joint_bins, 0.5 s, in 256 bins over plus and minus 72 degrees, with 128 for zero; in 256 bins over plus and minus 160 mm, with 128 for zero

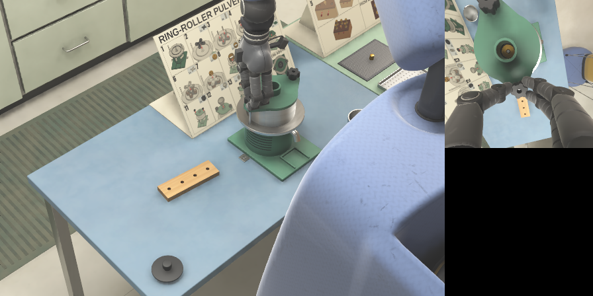R joints 101 43 -115 111 -70 2 -11, 707 -248 213, 0 1 -100, -97 23 0, 19, tips 0 -23 176, 15 15 177, -15 23 178. Torso joints 819. Base. Camera -312 582 1360, 57 -41 -71, -58 -82 1

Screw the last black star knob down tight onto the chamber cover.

124 130 135 129 123 126 221 7 128 128 128 128 128 128 128 128 128 125 128 128 128
